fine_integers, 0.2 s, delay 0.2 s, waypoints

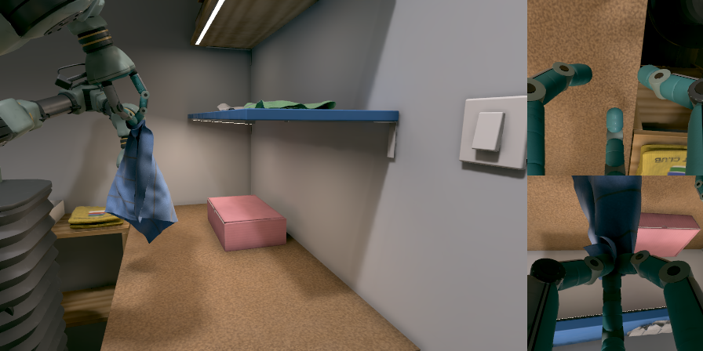R 417 -24 382, 36 21 -91, 30 89 33, 0, tips 0 -9 143, 7 4 143, -6 0 142. L 398 229 147, 5 -19 -98, -85 -52 5, 48, tips 0 32 146, 28 -16 147, -28 -16 147. Base. Camera 458 -805 385, 31 94 -17, 95 -31 1
41741,-2390,38223,5198,27395,4015,0,0,-905,14260,678,422,14343,-596,-44,14174,39806,22931,14716,26171,-14602,2044,4837,0,3176,14647,2839,-1587,14691,-2778,-1643,14689,0,0,0

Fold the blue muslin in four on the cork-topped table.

41689,-1170,37969,7408,27120,4591,955,0,444,13461,-1450,-823,12659,1408,-776,12684,39802,23899,14810,26419,-14175,2062,4950,0,3268,14656,2828,-1570,14693,-2760,-1644,14693,-23,-2,-2
